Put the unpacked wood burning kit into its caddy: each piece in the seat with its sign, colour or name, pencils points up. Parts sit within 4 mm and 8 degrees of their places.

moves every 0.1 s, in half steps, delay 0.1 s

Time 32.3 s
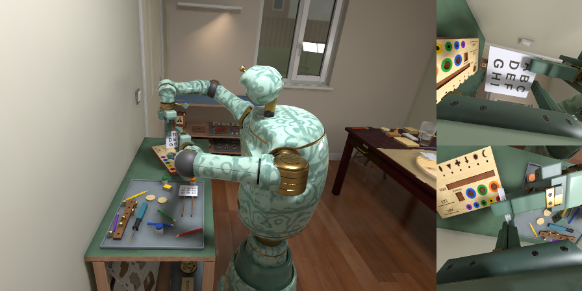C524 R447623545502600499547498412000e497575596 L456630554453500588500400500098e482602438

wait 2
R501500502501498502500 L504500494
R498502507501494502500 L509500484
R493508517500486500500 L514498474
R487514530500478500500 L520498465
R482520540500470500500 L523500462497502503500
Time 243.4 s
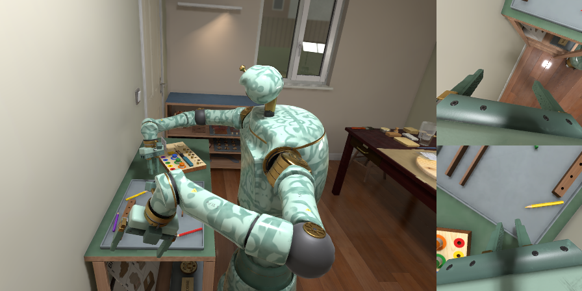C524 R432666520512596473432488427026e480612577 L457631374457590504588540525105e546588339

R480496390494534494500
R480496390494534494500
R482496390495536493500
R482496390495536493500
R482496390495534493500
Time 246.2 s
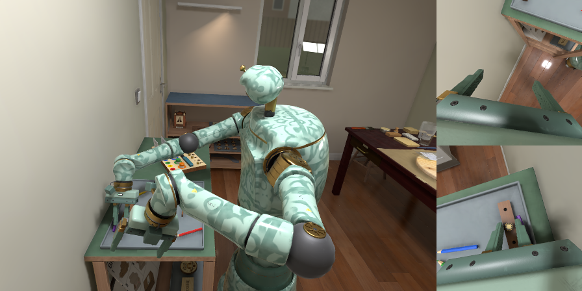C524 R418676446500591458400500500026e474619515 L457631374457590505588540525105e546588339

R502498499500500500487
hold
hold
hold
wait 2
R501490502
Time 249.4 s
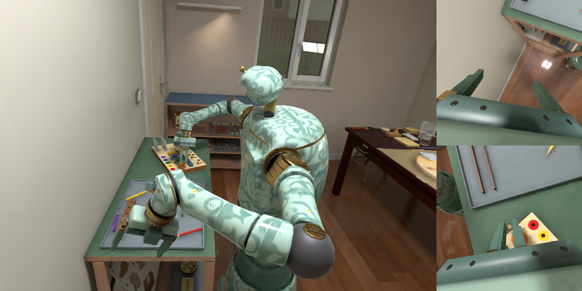C524 R465664556499591458400499501014e526601612 L457631374457590505588540525105e546588339

R541500598
R539504592
R534514577
R524522557e517490500
R514524533
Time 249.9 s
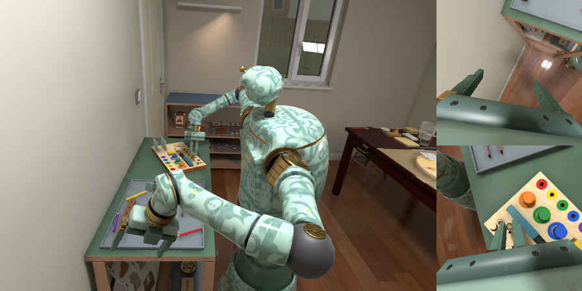C524 R476666581499591458400499501014e539584614 L457631374457590505588540525105e546588339

R507520513
R503512503
hold
hold
hold
hold
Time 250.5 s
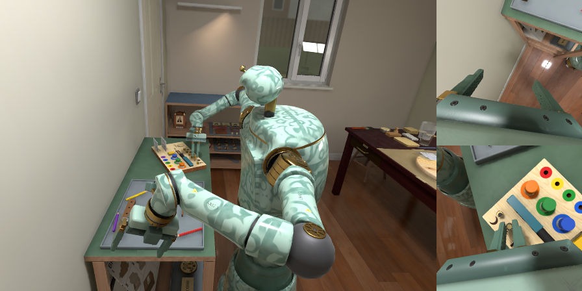C524 R477670584499591458400499501014e540584614 L457631374457590505588540525105e546588339

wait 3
R500502500
R500506500
R500506500
R502506499
R502506499
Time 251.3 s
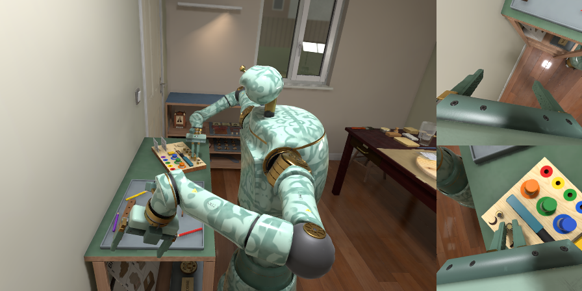C524 R477671584499591458400499501014e539585614 L457631374457590505588540525105e546588339

hold
R500504500
hold
hold
R502504499
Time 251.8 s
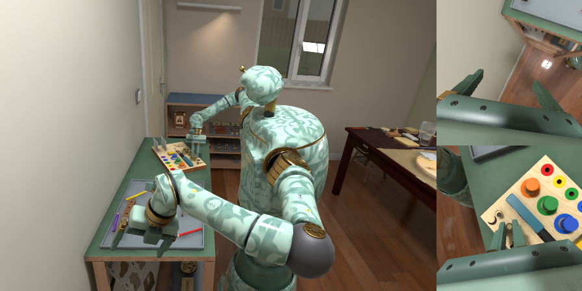C524 R477672584499591458400500501014e539585614 L457631374457590505588540525105e546588339

R502510499
R500514500
R500514500500500500508
hold
hold
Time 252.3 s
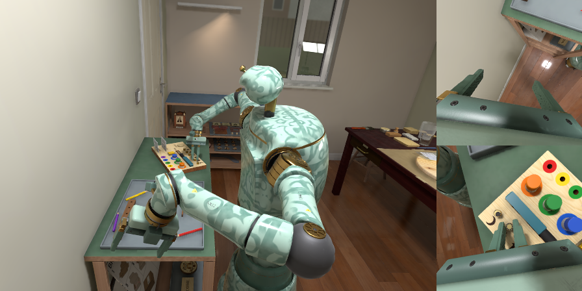C524 R477675584499591458400499501022e538587614 L457631374457590505588540525105e546588339

hold
hold
hold
hold
R502488499
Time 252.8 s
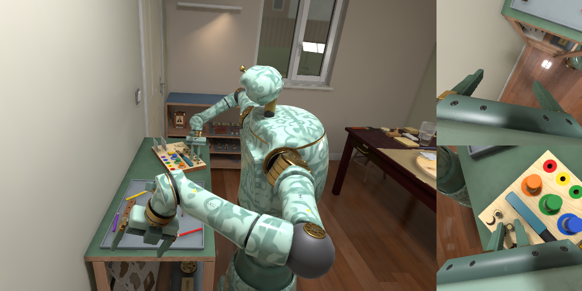C524 R477675584499591458400499501022e538587614 L457631374457590505588540525105e546588339

R501476496502498499497
R494466477508494504500
R485462452515488507500
R478474427520482510500
R474492409521480512500
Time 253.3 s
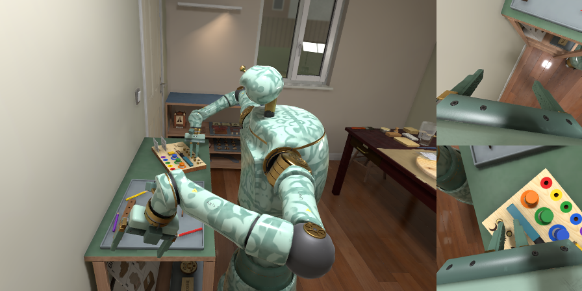C524 R475667576499594466400496494019e539585614 L457631374457590504588540525105e546588339

R474502401523480511500
R473506399524478513500
R471506400524478513500
R474506401524480513500
R475504401524480513500
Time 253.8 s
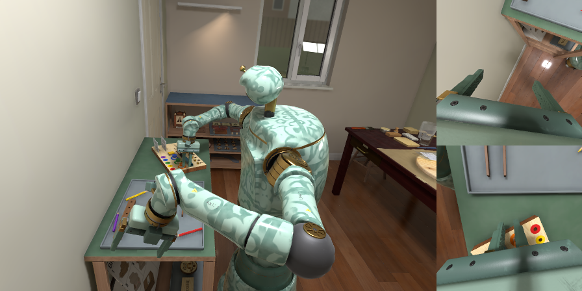C524 R467669549493599486404490472019e522606610 L457631374457590504588540525105e546588339

R477504400524480515500e396564427
R480504397524480515500e388534417
R482504396524480513500e384502407
R485502397526478512500e387478396
R487502398526478512500e395462384
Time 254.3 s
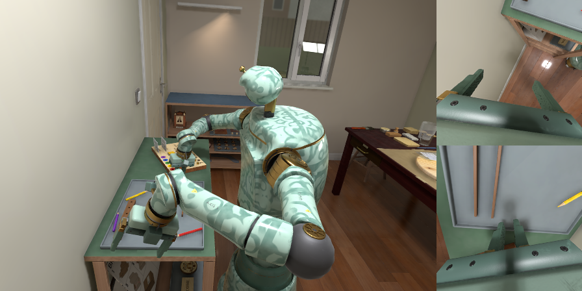C524 R461670521482598507413488452019e493620589 L457631374457590504588540525105e546588339

R489504398523480511500e407450374
R492504399523480511500e422444364
R494504398523478511500e440442354
R495502396523478511500e460442344
R497502397523480511500e481444343
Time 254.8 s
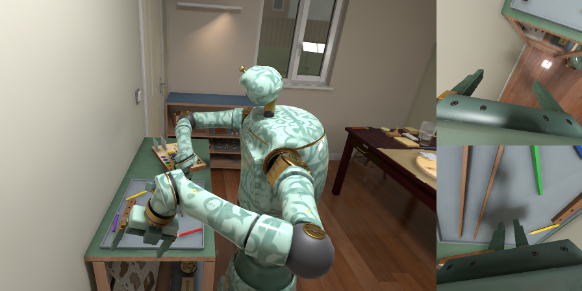C524 R458672490467591527427493432019e467603544 L457631374458590504588540525105e546588339

R498502403521480512500e500450351
R498506418516482509500e513460375
R500510434513486508500e520474400
R501512460508490506500e516492437
R501512478505494502500
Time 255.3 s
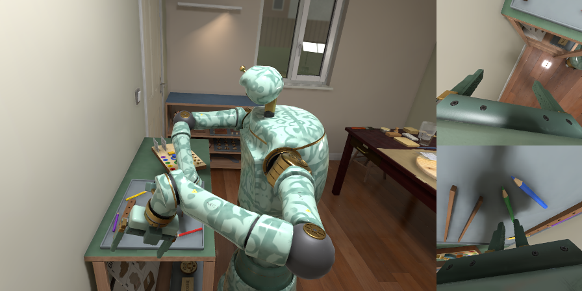C524 R457674470456583535437499422019e469594515 L457632374458590504588540525105e546588339

R500508494
hold
hold
hold
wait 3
R502506499
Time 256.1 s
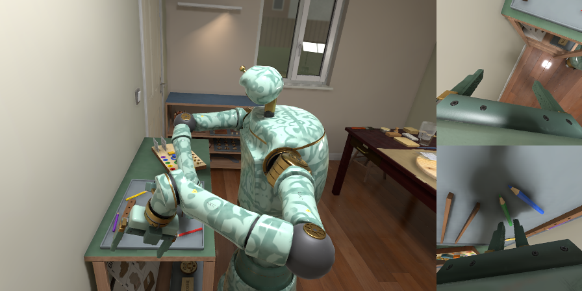C524 R457675469455582535439500421019e470595511 L457631374457590505588540525105e546588339

R504514499
R504518501
R503520501
R500518500
R500510500
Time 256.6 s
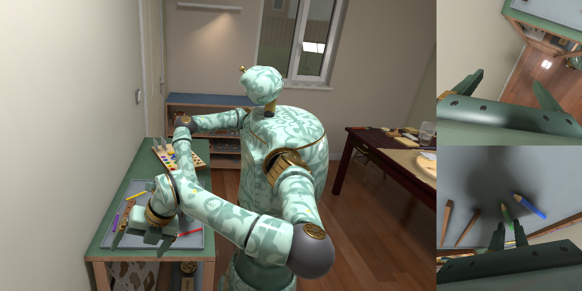C524 R457679469455582535439500421019e471598510 L457631374457590505588540525105e546588339

hold
R502500499
R502500499500502500489
hold
hold
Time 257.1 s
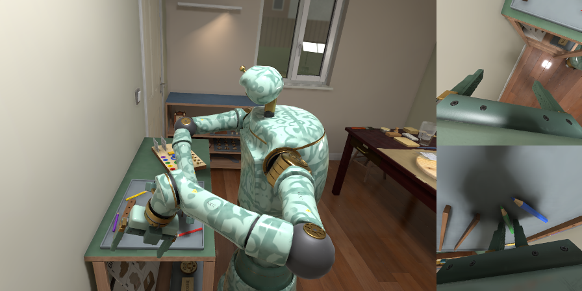C524 R457681469455582536438500421009e471599510 L457631374457590505588540525105e546588339

hold
R501498502500500500497
R501498502500500500506
hold
R500500500
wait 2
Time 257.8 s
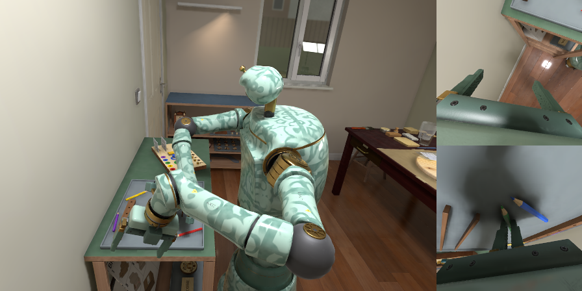C524 R457681469455582536438500422009e471599510 L457631374457590505588540525105e546588339

hold
R501490502498500501500
R500480506496502499500
R498476524490504495500
R495476546481508490500
R491478565474512488500
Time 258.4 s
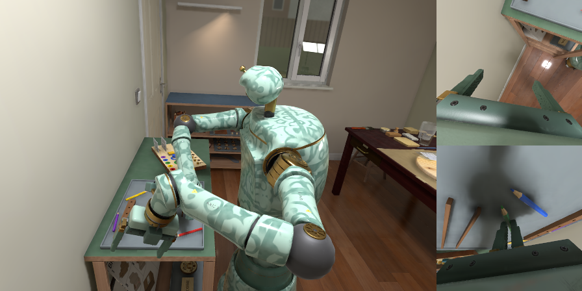C524 R457677471457584533437498423009e469597515 L457632373457590505588540525105e546588339

R489480576471514485500
R488484581471516485500
R489484582471516485500
R489484582471514485500
R489484582471514485500
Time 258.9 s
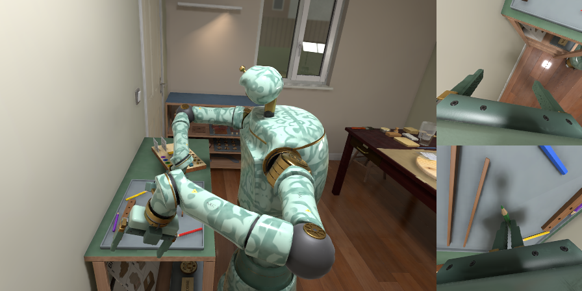C524 R454672491472595513426487434009e468597552 L457632374457590505588540525105e546588339

R488484581471516485500
R488484581471516485500
R488482581469514485500
R488482581469514485500
R486480581471516485500
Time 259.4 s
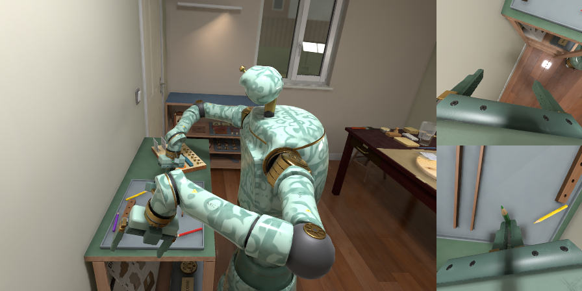C524 R451667513486598488416482449009e484600586 L457631374457590505588540525105e546588339

R486480581471516485500
R488482579469514485500
R486480579469514485500
R486480581471514485500
R488480579471514485500
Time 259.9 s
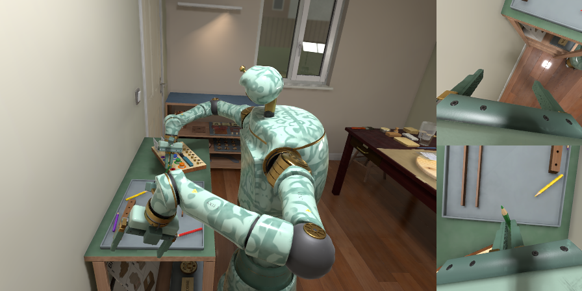C524 R447662536495592461407482467009e504601603 L457631374457590505588540525105e546588339

R486478579471516485500
R486478581471516485500
R486480581469514485500
R486484579469514485500
R485494577471514485500e492502494
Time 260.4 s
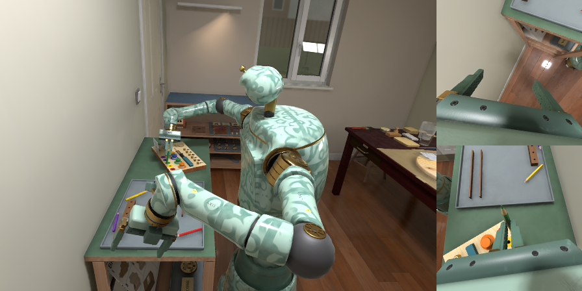C524 R443656558500577437402489485009e512600607 L457631374457590505588540525105e546588339

R487506570474512486500
R489520553477510489500
R494534532482510491500
R496530514489508493500
R499520504494504496500
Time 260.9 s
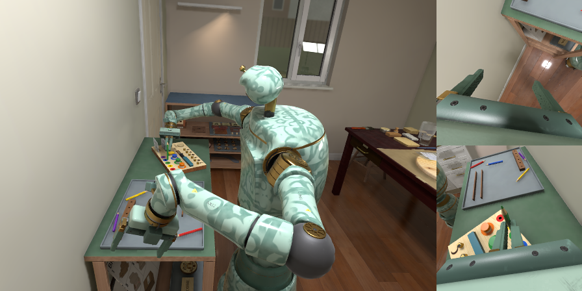C524 R440659574500560420400498499009e507604604 L457631374457590505588540525105e546588339

hold
R502502499
hold
hold
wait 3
R500502500
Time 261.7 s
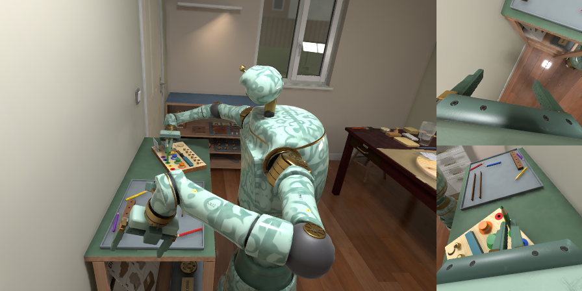C524 R440662575500558418400500500009e506606603 L457631374457590505588540525105e546588339

R500506500498500501500
R500506500
R502506499
R502508499
R500508500
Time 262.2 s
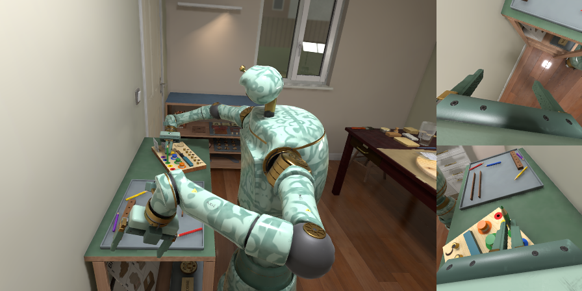C524 R440663575499557418400500500009e506607603 L457631374457590505588540525105e546588339

hold
hold
R502498499
hold
R502500499
